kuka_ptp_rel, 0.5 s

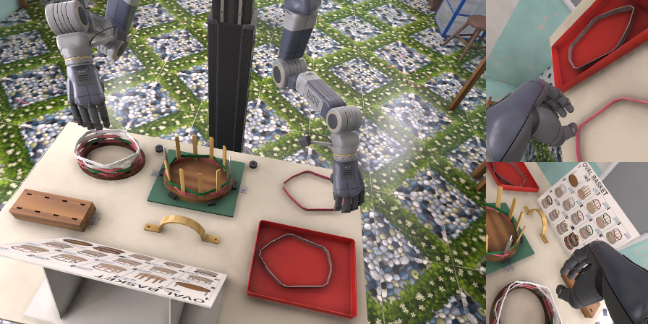R joints 72 29 -63 117 45 -91 -16, 429 -232 218, 0 0 -100, 87 49 0, 17, tips 15 31 124, 21 63 126, 4 63 125, -13 63 121, -28 66 109. L joints 61 4 -31 94 6 -60 -23, 440 408 55, -3 18 -98, -98 -18 0, 17, tips 15 -31 124, 21 -63 126, 4 -63 125, -13 -63 121, -28 -66 110. Torso joints 660. Base. Camera 977 170 813, -63 -5 -77, -16 98 7

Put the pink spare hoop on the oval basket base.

R: GRIP(16.9)
L: PTP_REL {A1 0.16, A2 -1.31, A3 0.85, A4 -5.10, A5 0.97, A6 5.87, A7 -2.07}
L: GRIP(17.2)
